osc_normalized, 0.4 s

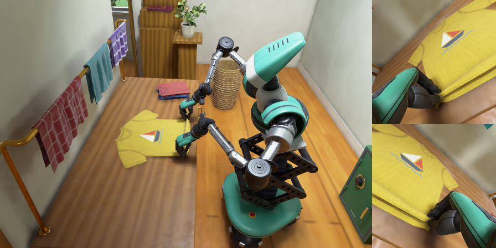R 512 -139 829, 1 0 -100, 100 -8 1, 0, tips 14 38 125, 23 50 126, 2 48 126, -13 47 121, -28 49 109. L 531 154 827, -1 0 -100, -100 9 1, 0, tips 15 -39 125, 24 -50 126, 5 -51 126, -12 -47 122, -27 -48 109. Base. Camera 570 1162 1737, -4 -81 -59, -100 3 2

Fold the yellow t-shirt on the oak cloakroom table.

[-0.010, -0.001, 0.287, -0.001, -0.050, 0.000, 1.00, 0.000, 0.000, 0.000, 0.000, 0.000, 0.000, 0.000, 0.000, 0.000, 0.000, 0.000, 0.000, 0.000, 0.000, 0.000, 0.000, 0.000, 0.285, -0.004, -0.050, 0.001, 1.00, 0.000, 0.000, 0.000, 0.000, 0.000, 0.000, 0.000, 0.000, 0.000, 0.000, 0.000, 0.000, 0.000, 0.000, 0.000, 0.000, 0.000, 0.000]
